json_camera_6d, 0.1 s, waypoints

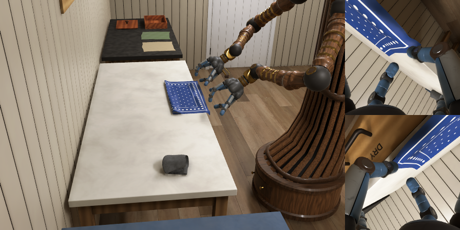R 174 -246 2265, -79 58 21, -60 -67 -43, 30, tips 0 -25 179, 146 0 157, 0 25 179, -146 0 158. L 227 -67 1918, -78 58 22, 62 66 43, 30, tips 0 25 179, 146 0 158, 0 -24 179, -143 0 160. Base. Camera 1689, 0 -88 -47
{"right": {"position": [0.174, -0.246, 2.265], "rotation": [0.109, 0.467, -0.877, -0.603, -0.671, -0.432], "gripper": 0.030, "thumb": [0.000, -0.025, 0.179], "index": [0.146, 0.000, 0.157], "middle": [0.000, 0.025, 0.179], "ring": [-0.146, 0.000, 0.158]}, "left": {"position": [0.227, -0.067, 1.918], "rotation": [-0.103, -0.472, 0.875, 0.615, 0.661, 0.429], "gripper": 0.030, "thumb": [0.000, 0.025, 0.179], "index": [0.146, 0.000, 0.158], "middle": [0.000, -0.024, 0.179], "ring": [-0.143, 0.000, 0.160]}, "base": [0.000, 0.000, 0.000]}

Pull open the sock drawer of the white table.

{"right": {"position": [0.193, -0.270, 2.252], "rotation": [0.108, 0.470, -0.876, -0.677, -0.610, -0.411], "gripper": 0.030, "thumb": [0.000, -0.025, 0.178], "index": [0.145, 0.000, 0.158], "middle": [0.000, 0.025, 0.179], "ring": [-0.146, 0.000, 0.157]}, "left": {"position": [0.245, -0.096, 1.881], "rotation": [-0.111, -0.471, 0.875, 0.735, 0.554, 0.391], "gripper": 0.030, "thumb": [0.000, 0.025, 0.179], "index": [0.146, 0.000, 0.158], "middle": [0.000, -0.024, 0.179], "ring": [-0.147, 0.000, 0.156]}, "base": [-0.001, -0.001, 0.000]}
